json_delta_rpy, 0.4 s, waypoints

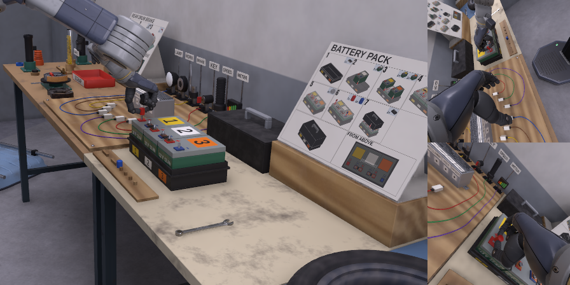R 488 -24 120, 7 0 -100, 99 12 6, 4, tips 18 33 107, 18 58 109, 7 45 63, -10 43 56, -22 42 50. L 420 270 251, -7 25 -97, -25 93 26, 85, tips 15 3 124, 21 -97 125, 4 -97 125, -12 -98 122, -27 -94 107. Base. Camera -91 -1344 534, 50 80 -32, 86 -51 6

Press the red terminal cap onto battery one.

{"right": {"position": {"x": 0.4, "y": 0.0, "z": -12.2}, "rotation": {"roll": 0.0, "pitch": -0.2, "yaw": -0.1}, "grip": 0.00, "thumb": {"thumb_x": 1.8, "thumb_y": 16.9, "thumb_z": -10.1}, "index": {"index_x": 3.3, "index_y": -17.9, "index_z": -11.8}, "middle": {"middle_x": 0.0, "middle_y": 0.0, "middle_z": -0.1}, "ring": {"ring_x": -0.1, "ring_y": 0.2, "ring_z": -0.1}, "little": {"little_x": 0.4, "little_y": 0.0, "little_z": -0.1}}, "left": {"position": {"x": 0.0, "y": -0.1, "z": 0.0}, "grip": 0.89, "thumb": {"thumb_x": 0.0, "thumb_y": 0.4, "thumb_z": -0.7}, "index": {"index_x": 0.0, "index_y": -0.2, "index_z": 0.0}, "middle": {"middle_x": 0.0, "middle_y": -0.1, "middle_z": -0.4}, "ring": {"ring_x": 0.0, "ring_y": -0.2, "ring_z": 0.0}, "little": {"little_x": -0.7, "little_y": -3.0, "little_z": -1.4}}, "base": {"forward": -0.1, "left": -0.1, "turn_left": 0.0}}
